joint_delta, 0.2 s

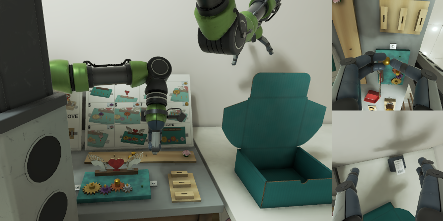R joints 22 37 79 32 -105 51, 729 -423 348, 56 -20 -81, 21 -91 37, 126, tips 0 -75 146, 12 74 147, -12 74 147. L joints -57 8 83 37 -101 80, 261 -160 102, 2 3 -100, -95 -32 -3, 7, tips 0 13 129, 12 -11 131, -12 -11 131. Torso joints 779. Base. Camera -356 -356 463, 91 24 -33, 27 -96 3

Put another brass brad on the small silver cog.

L450439560495457450493t500498498i500502499m500502499 B500500500
